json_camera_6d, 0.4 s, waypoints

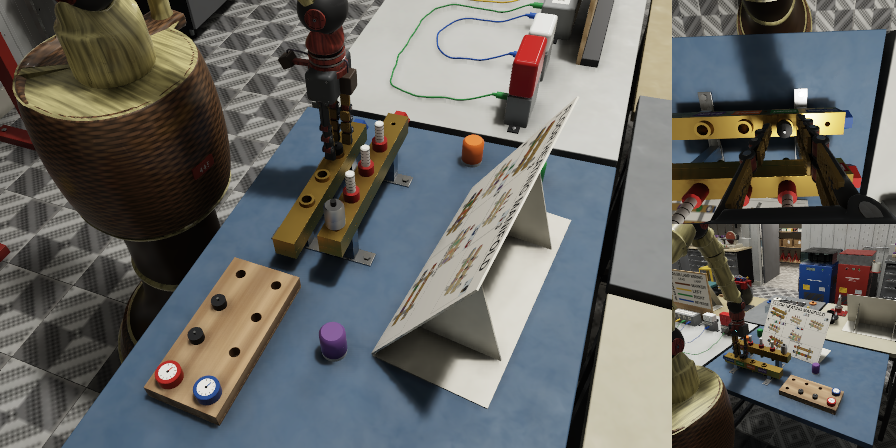R -1 -157 1184, 7 68 73, 38 -70 60, 41. Base. Camera 859, -8 -68 -73
{"arm": {"position": [-0.001, -0.157, 1.184], "rotation": [-0.921, -0.238, 0.310, 0.384, -0.698, 0.605], "gripper": 0.041}, "base": [0.000, 0.000, 0.000]}

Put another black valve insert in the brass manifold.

{"arm": {"position": [-0.005, -0.167, 1.166], "rotation": [-0.921, -0.238, 0.310, 0.384, -0.698, 0.605], "gripper": 0.041}, "base": [0.000, 0.000, 0.000]}
